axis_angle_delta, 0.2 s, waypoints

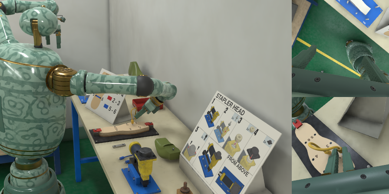R 499 -212 71, -38 59 -71, 84 54 0, 11. L 404 427 332, 0 0 -100, 0 -100 0, 110. Base. Camera -711 -1640 861, 62 70 -35, 75 -66 1

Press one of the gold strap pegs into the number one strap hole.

right position: 0.0 0.0 0.0; rotation: -0.68 -0.33 0.65 0.1; gripper: 0.0
left position: 0.0 0.0 0.0
base: 0.0 0.0 0.0
